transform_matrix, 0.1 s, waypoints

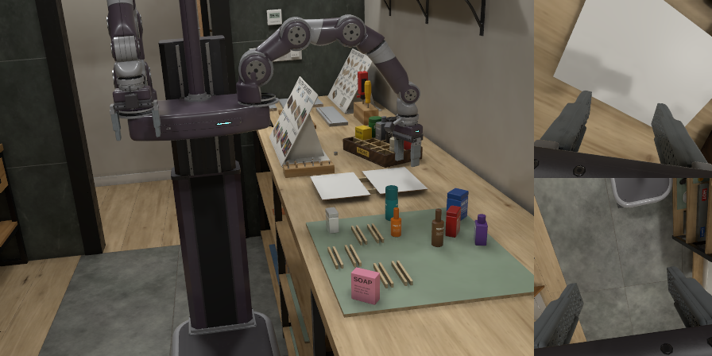R 306 -165 316, 0 0 -100, 0 100 0, 94. L 113 662 91, -1 1 -100, -95 -33 1, 68. Base. Camera 1823 11 705, -93 10 -34, 13 99 -7
right matrix: -1.000 0.000 -0.001 0.306 0.000 1.000 -0.001 -0.165 0.001 -0.001 -1.000 0.316; gripper: 0.094
left matrix: 0.326 -0.945 -0.011 0.113 -0.945 -0.326 0.007 0.662 -0.010 0.008 -1.000 0.091; gripper: 0.068
base: 0.000 0.000 0.000

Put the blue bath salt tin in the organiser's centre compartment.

right matrix: -1.000 0.000 -0.001 0.306 0.000 1.000 0.000 -0.165 0.001 0.000 -1.000 0.316
left matrix: 0.212 -0.977 -0.015 0.145 -0.977 -0.212 0.031 0.665 -0.033 0.008 -0.999 0.113
base: 0.001 0.000 0.000
